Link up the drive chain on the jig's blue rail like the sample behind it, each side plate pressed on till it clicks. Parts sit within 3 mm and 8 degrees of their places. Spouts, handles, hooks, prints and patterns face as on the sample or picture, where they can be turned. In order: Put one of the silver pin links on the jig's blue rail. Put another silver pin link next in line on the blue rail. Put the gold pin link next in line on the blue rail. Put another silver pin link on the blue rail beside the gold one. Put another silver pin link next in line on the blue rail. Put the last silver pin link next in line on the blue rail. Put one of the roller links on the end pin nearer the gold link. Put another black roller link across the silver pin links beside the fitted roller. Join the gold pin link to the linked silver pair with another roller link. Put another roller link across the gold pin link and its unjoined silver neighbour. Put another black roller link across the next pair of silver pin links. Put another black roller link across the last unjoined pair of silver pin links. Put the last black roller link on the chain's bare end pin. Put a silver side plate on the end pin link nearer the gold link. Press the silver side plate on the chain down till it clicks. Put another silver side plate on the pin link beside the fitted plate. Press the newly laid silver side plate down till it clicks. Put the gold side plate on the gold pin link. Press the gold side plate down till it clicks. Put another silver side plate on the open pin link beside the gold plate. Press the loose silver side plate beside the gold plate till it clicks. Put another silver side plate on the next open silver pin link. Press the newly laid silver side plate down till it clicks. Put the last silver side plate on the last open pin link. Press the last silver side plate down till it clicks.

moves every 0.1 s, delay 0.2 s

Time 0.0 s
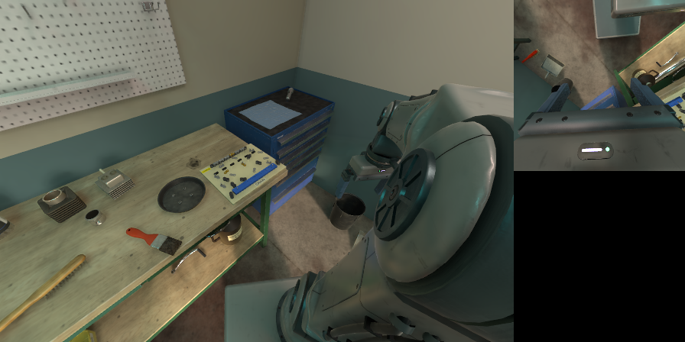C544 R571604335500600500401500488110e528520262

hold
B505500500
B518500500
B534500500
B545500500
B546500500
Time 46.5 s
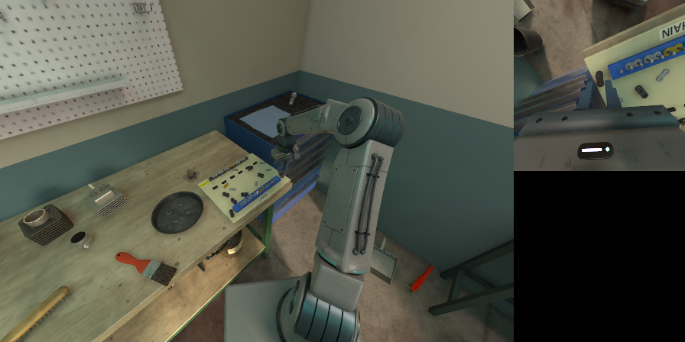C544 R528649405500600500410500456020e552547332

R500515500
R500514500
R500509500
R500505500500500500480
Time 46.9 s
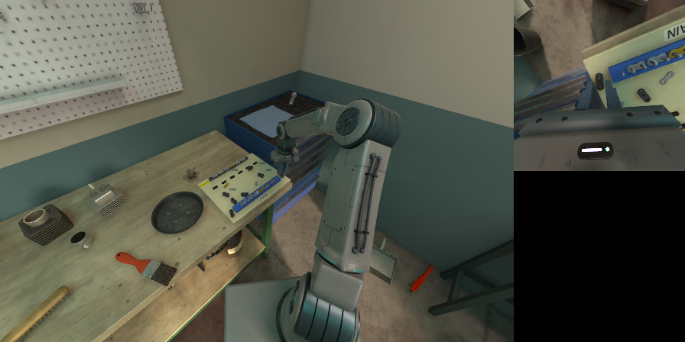C544 R527654405500600500411500455020e552549334

hold
hold
hold
R500498500
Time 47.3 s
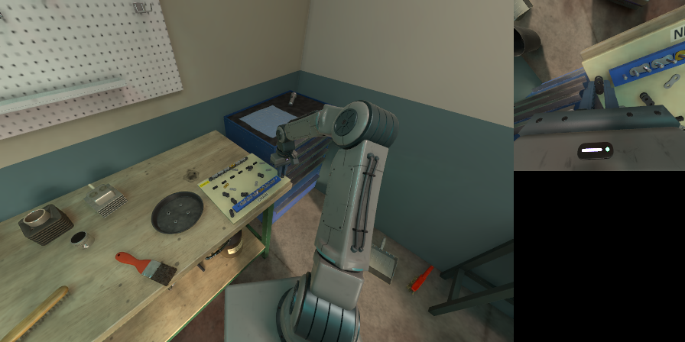C544 R528656405500600500411500455014e552550335

R500488500
R500477499500501500500
R499478498500506500500
R497487497500512500500
R495494495500520500500
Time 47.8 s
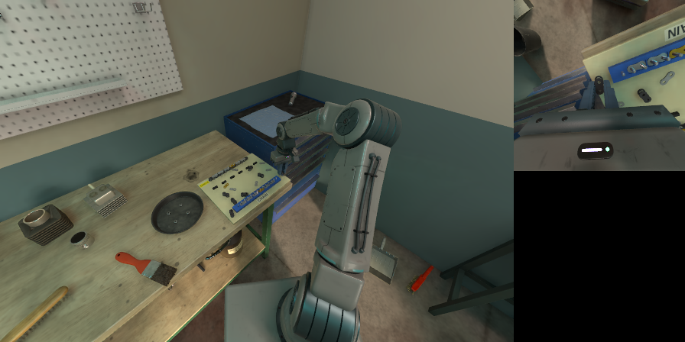C544 R527650405500600500410500457014e551547332

R494497492500528500500e491493494
R492498490500534500500
R492499490500537500500
R490500490500538500500
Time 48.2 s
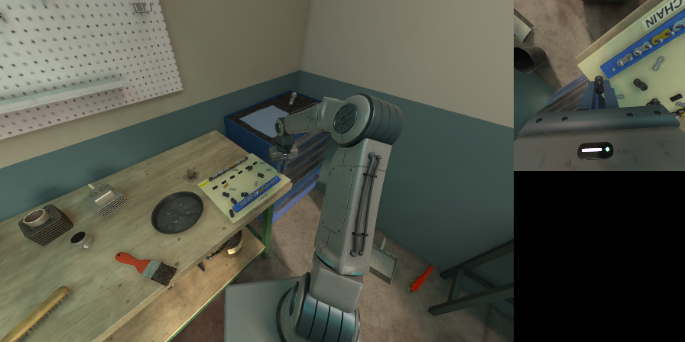C544 R525647403500600500401500489014e547543329

R491501490500538501500
R492501491500535501500
R493501491499530500500
R494502493499526500500
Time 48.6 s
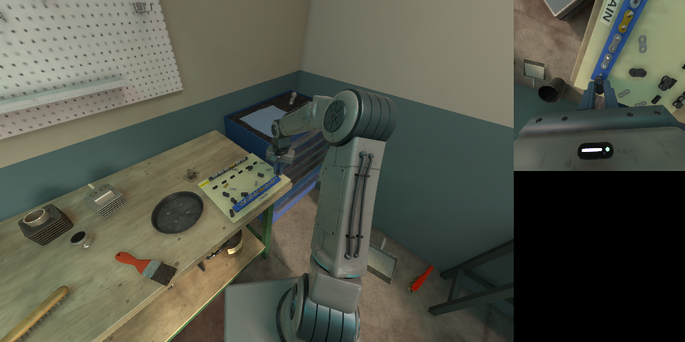C544 R522647398500600500410500543014e540540326

R496502494500521500500
R498501496500513500500
R499500499
hold
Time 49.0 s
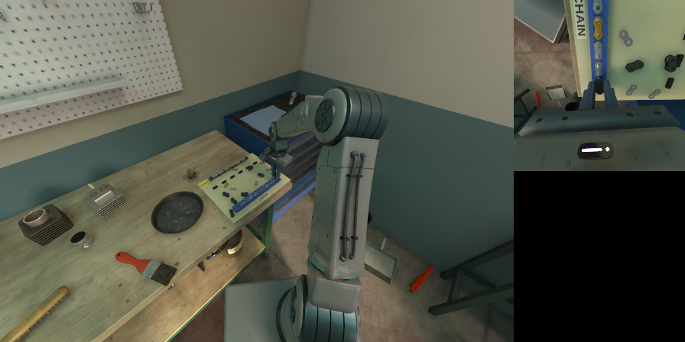C544 R519648395500600500430500571014e537538325

hold
R500501500
R500504500
R500506500
